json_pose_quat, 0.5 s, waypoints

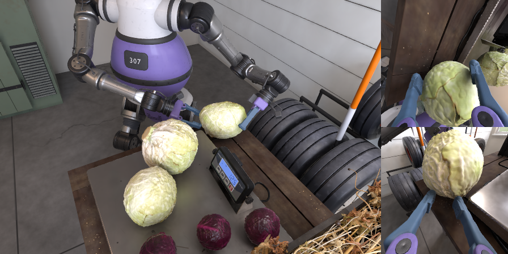R 320 343 50, -15 93 -34, 96 6 -26, 39. L 321 516 72, 55 -46 -70, 81 8 59, 100. Camera 1106 522 739, -71 -20 -67, -29 96 2
{"right": {"position": [0.320, 0.343, 0.050], "rotation": [0.486, -0.613, -0.542, -0.306], "gripper": 0.039}, "left": {"position": [0.321, 0.516, 0.072], "rotation": [0.386, 0.677, 0.624, 0.051], "gripper": 0.100}}

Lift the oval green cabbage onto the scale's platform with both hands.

{"right": {"position": [0.322, 0.354, 0.077], "rotation": [0.490, -0.618, -0.531, -0.311], "gripper": 0.038}, "left": {"position": [0.318, 0.503, 0.088], "rotation": [0.383, 0.694, 0.608, 0.040]}}
